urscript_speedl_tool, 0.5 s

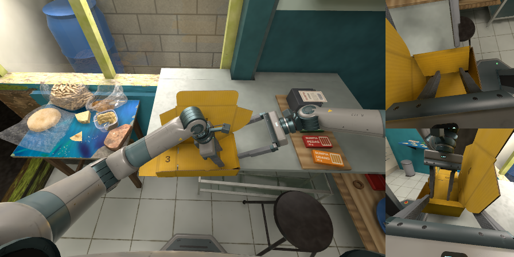R 180 603 392, -86 52 -2, -2 0 100, 128. L 111 661 350, 42 91 1, 2 0 -100, 60. Base. Head 2 53. Camera 704, 0 80 60, 100 0 0

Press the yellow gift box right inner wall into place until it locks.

speedl(in_tool([-0.121, 0.000, 0.064, 0.00, 0.00, 0.00]), a=5) # right
rq_move(0) # right
speedl(in_tool([0.010, -0.001, 0.027, 0.00, 0.00, 0.00]), a=5) # left
rq_move(135) # left
set_base([0.000, 0.000, 0.000])
set_head([0.00, 0.00])
